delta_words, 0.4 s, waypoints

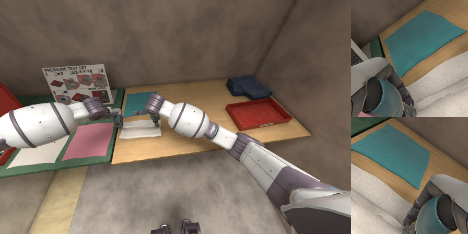R -121 630 471, 2 99 -17, -11 17 98, 0, tips 20 47 154, 26 65 155, 9 56 78. L -353 631 451, 2 99 -17, 12 -17 -98, 0, tips 22 -51 154, 24 -72 155, 9 -56 78. Base. Camera 698, 0 77 64, 100 0 0

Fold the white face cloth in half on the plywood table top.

R down 10 away 9 tipaway 0 open 1t505533486i505469485m500500500 L down 11 away 9 tipaway 0 open 1t504468486i506531486m500500500 B500500500
